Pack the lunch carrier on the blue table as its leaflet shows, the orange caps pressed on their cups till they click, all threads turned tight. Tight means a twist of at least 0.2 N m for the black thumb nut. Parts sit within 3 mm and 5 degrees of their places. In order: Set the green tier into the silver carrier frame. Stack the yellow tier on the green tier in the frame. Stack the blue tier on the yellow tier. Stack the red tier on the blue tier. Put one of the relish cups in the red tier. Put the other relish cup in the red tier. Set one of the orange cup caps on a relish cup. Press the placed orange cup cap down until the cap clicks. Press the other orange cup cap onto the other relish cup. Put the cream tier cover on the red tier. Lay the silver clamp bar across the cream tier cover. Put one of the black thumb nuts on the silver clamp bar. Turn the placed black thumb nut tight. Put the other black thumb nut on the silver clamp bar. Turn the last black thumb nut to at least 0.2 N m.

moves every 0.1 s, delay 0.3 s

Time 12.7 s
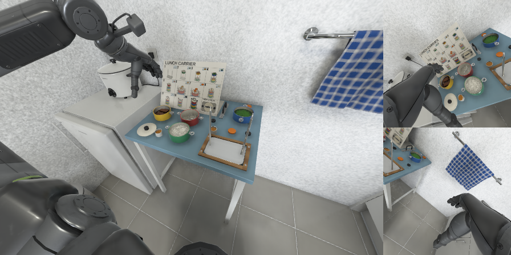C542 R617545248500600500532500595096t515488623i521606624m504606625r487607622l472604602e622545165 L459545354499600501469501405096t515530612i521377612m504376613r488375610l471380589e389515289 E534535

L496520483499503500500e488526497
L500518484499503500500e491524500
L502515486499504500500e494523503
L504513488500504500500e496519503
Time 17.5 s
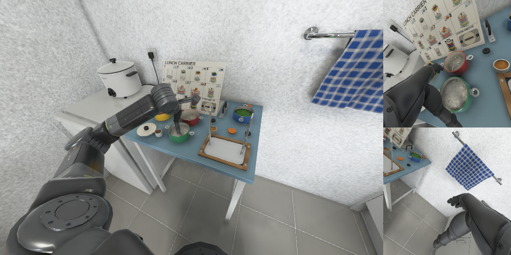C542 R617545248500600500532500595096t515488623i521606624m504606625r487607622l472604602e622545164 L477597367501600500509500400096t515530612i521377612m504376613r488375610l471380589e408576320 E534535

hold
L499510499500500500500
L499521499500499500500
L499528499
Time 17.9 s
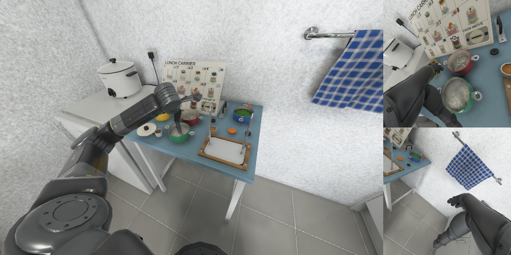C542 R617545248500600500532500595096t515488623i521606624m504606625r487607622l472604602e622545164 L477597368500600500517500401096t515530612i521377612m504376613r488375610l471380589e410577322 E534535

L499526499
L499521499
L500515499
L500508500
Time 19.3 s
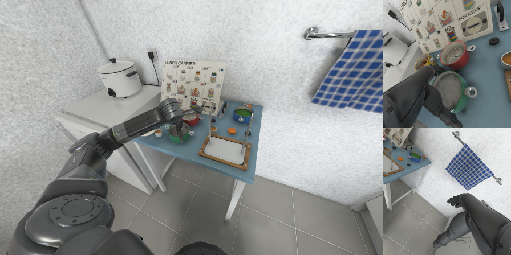C542 R617545248500600500532500595096t515488623i521606624m504606625r487607622l472604602e622545164 L477610368500600500518500402096t515527615i521381616m504381617r488379614l471383592e408580319 E534535

Lt500496503i500498499m500504503r500506503l500505504
Lt500496503m500505503r500506503l500505504
Lt500496503m500500499l500504503
Lt500496502i500499500r500505501l500506504
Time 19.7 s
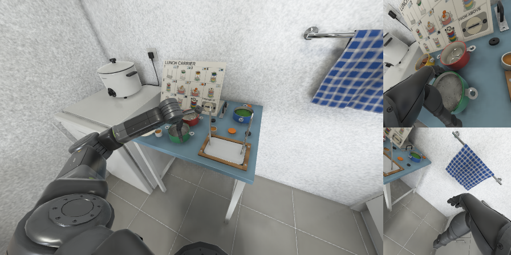C542 R617545248500600500532500595096t515488623i521606624m504606625r487607622l472604602e622545164 L477610368500600500518500402096t515524616i521385619m504386621r488387618l472388596e408580319 E534535

Lt500493504m500499499r500505501l500506504
Lt500493503r500499500
Lm500499500l500503502
Lt501491503i500506503m500501501l500496497
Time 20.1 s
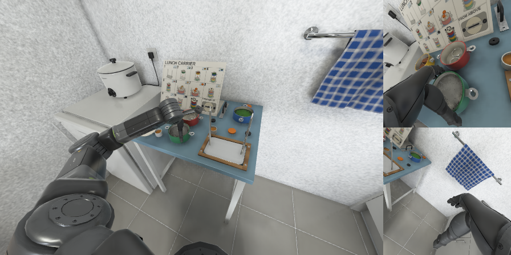C542 R617545248500600500532500595096t515488623i521606624m504606625r487607622l472604602e622545164 L477610368500600500518500402096t515520620i521384618m504388622r488392621l472393600e408580319 E534535

Lt501479505i500512505m500505501
Lt501467504i500517505m500509501r500502500
Lt501464503i499517505m500510501l500498499
Li499517505m500510502r500506501
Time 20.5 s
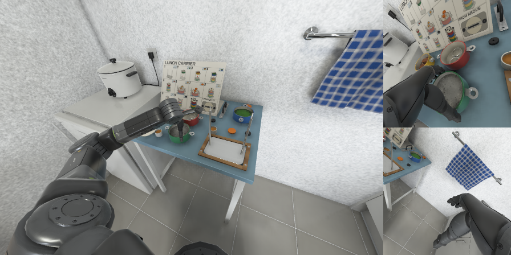C542 R617545248500600500532500595096t515488623i521606624m504606625r487607622l472604602e622545165 L477610368500600500518500402096t515514622i521383618m504387622r488392621l472399604e408580319 E534535

Li499518505m500512502r501507502
Lt499470502
Lm501512502
hold
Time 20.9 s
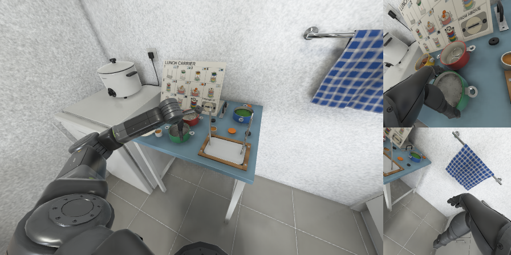C542 R617545248500600500532500595096t515488623i521606624m504606625r487607622l472604602e622545165 L477610368500600500518500402096t516507624i521386619m504387621r487391620l472393601e408580319 E534535

L499497499
L499486499
L500471499
L500454500
L500442499t498468503i498516505e511483513
L500436499e511472515
L500436499e509464515
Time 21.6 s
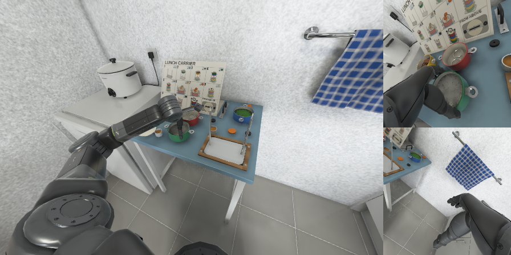C542 R617545248500600500532500595096t515488623i521606624m504606625r487607622l472604602e622545164 L476606367500600500518500402096t516508624i522387620m504388622r487392621l472394601e408579319 E534535

L500438499e508460513
L500440499e506455510
L504443497e504450506
L508446495e504446503
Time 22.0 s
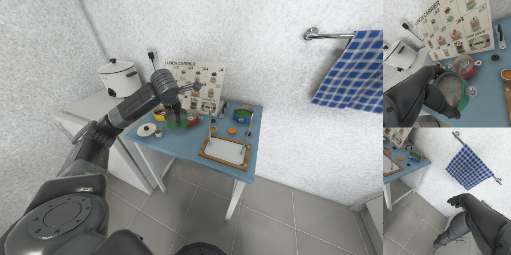C542 R617545248500600500532500595096t515488623i521606624m504606625r487607622l472604602e622545164 L477584368500600500518500402096t515509624i521387620m504388622r487392621l472394601e413570325 E534535

L517449490e512446503
Re500502500 L529456483e519448503
L542463477501501499500e527452503
L550476474t498468503r502507502e536458504
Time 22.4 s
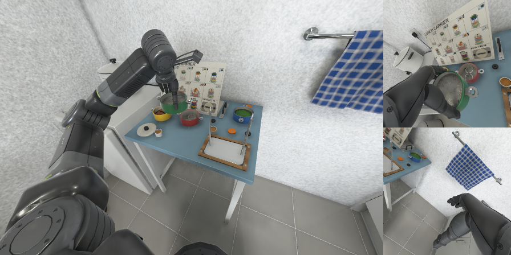C542 R617545248500600500532500595096t515488623i521606624m504606625r487607622l472604602e622545164 L478563367499600500518500402096t515508624i521387620m504388622r487392621l472394601e415551328 E534535

L553487472500502500500e538467504
L555495471500502500500e541467501
Re499497498 L554497471e541462495
L554498471500501499500e542460490
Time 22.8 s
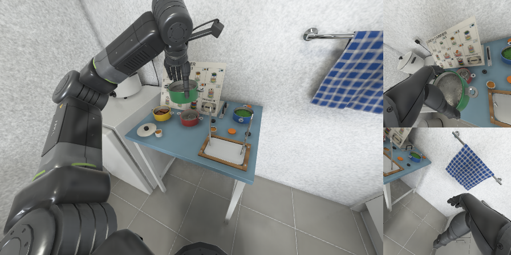C542 R617545248500600500532500595096t515488623i521606624m504606625r487607622l472604602e622545165 L490550361500600500517500402096t515508624i521387620m504388622r487392621l472394601e425533329 E534535

L551500472500501499500e541461486
L549509473500502499500e541466484
L538517479e534479489
L521523488e520496498
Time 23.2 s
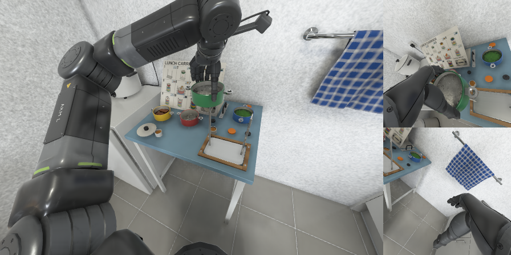C542 R617545248500600500532500595096t515488623i521606624m504606625r487607622l472604602e621544164 L514548349500600500515500401096t514509624i521387620m504388622r487392621l472394601e441519328 E534535

L506521496e508505503
L499513500
hold
hold
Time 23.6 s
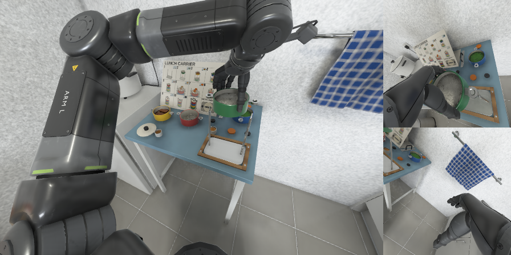C542 R617545248500600500532500595096t515488623i521606624m504606625r487607622l472604602e621544164 L530555341500600500514500401096t514509624i521387620m504388622r487392621l472394601e454510324 E534535

hold
hold
L498498500
hold
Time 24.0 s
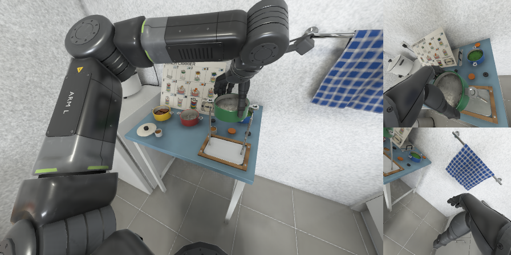C542 R617545248500600500532500595096t515488623i521606624m504606625r487607622l472604602e621544164 L530558340501600500514500401096t514509624i521387620m504388622r487392621l472394601e454511325 E534535

Lt499469503i497515505r502506502
hold
L497498499
Lr502504501
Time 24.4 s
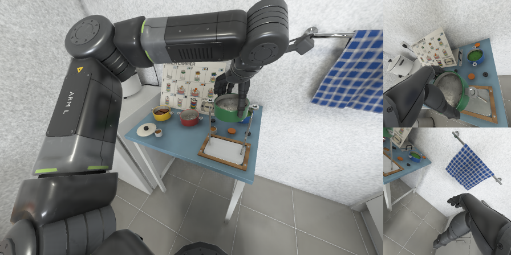C542 R617545248500600500532500595096t515488623i521606624m504606625r487607622l472604602e621544164 L530558340501600500514500401096t514509624i521387620m504388622r487392621l472394601e454511325 E534535

hold
hold
L499503500500500501500
L499509500
L499515501
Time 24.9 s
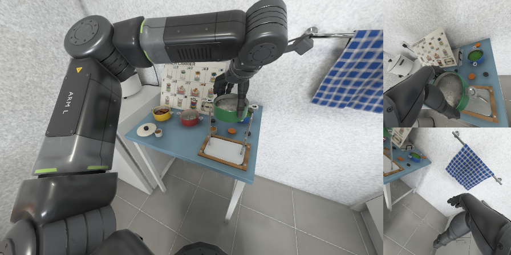C542 R617545248500600500532500595096t515488623i521606624m504606625r487607622l472604602e621544164 L529558340501600500514500401096t514508624i521387620m504388622r487392621l472394601e454511325 E534535

L499517500m502512503r502505501
L498519500
L498520500
L498525500
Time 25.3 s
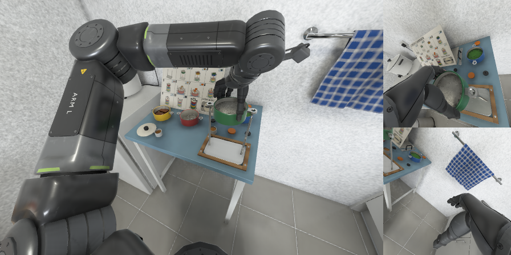C542 R617545248500600500532500595096t515488623i521606624m504606625r487607622l472604602e621544164 L530563341500600500514500401096t514508624i521387620m504388622r487392621l472394601e454513326 E534535

L499532500t499470503r502506501e504512506
L499539499e505515507
L498542500e506516507
L498543500m501512502r502508502e507520508
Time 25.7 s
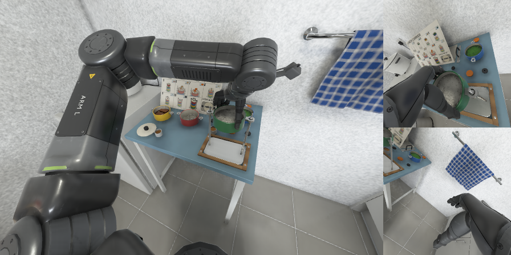C542 R617545248500600500532500595096t515488623i521606624m504606625r487607622l472604602e621544164 L530570341500600500514500401096t514508624i521387620m504388622r488392621l472394601e455517328 E534535

L498544500e509520507
L498543499e508521507
L499541500e510519506
L499533500
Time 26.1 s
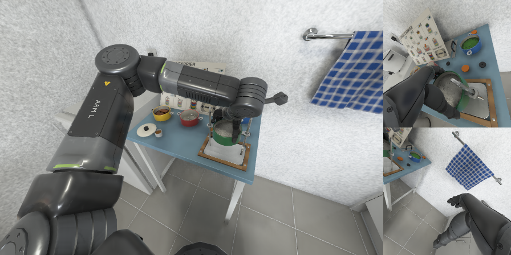C542 R617545248500600500532500595096t515488623i521606624m504606625r487607622l472604602e621544164 L530587341499600500514500401096t515509624i521387620m504388623r488392621l472394601e457524331 E534535

L499523500
L498515499
L498512499
hold
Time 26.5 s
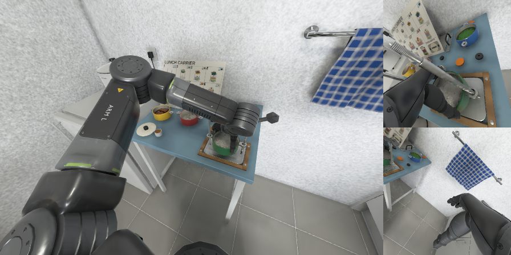C542 R617545248500600500532500595096t515488623i521606624m504606625r487607622l472604602e621544164 L529603340499600500514500401096t515509624i521387620m504388623r488392621l472394601e460530333 E534535

L499501500
L499499500
hold
hold
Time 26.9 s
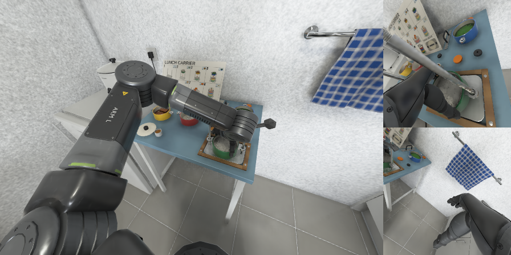C542 R617545248500600500532500595096t515488623i521606624m504606625r487607622l472604602e621544164 L529608340500600500514500401096t515509624i521387620m504388623r488392621l472394601e461533334 E534535

L499500500t499482503i499509503m501507501r501504501
Lt500497501i500502501m500501501r500501500
Lt500501500i500499500m500499500r500499500l500499499
Lt500501499i500498499m500498499r500498499l500498499
Lt500500499i500498498m500498498r500498499l500497498
Lt500502499i499498498m500498498r500497498l500497498
Lt500507496i499493495m500494495r500490493l500492494
Lt505514493i500493495m500493495r500490493
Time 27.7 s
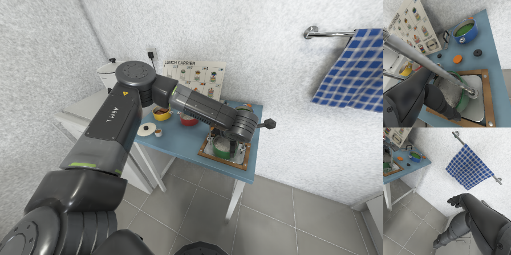C542 R617545248500600500532500595096t515488623i521606624m504606625r487607622l472604602e621544164 L529609341500600500514500401096t515512623i521384619m504386622r487391621l472393600e461534334 E534535

Lt501512493i500497497m500495496r500492494
Lt501508495i501501500l500496496
Lt497503497
Li500501501
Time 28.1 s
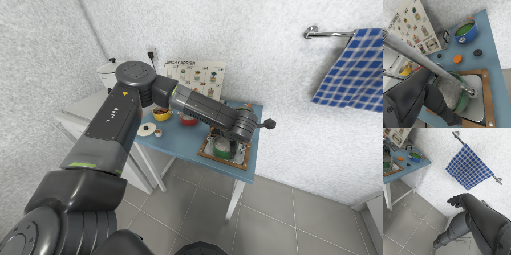C542 R617545248500600500532500595096t515488623i521606624m504606625r487607622l472604602e621544164 L529609340500600500514500401096t517522618i521378614m504380617r487381614l472386595e461534334 E534535

hold
hold
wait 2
Lt502501500
hold
